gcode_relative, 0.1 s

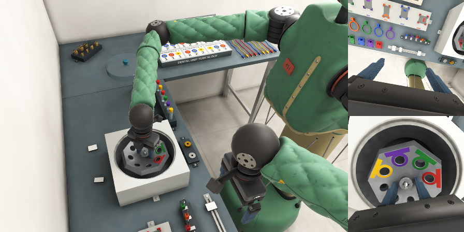R 765 11 107, 1 0 -100, -71 70 -1, 44. L 609 377 350, 0 0 -100, 0 -100 0, 110. Base. Camera 853 607 947, -23 -65 -73, -95 31 2

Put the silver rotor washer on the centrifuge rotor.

T1 G91 G1 X-1.8 Y0.1 Z14.9 A0.0 B0.0 C2.0 S43.7
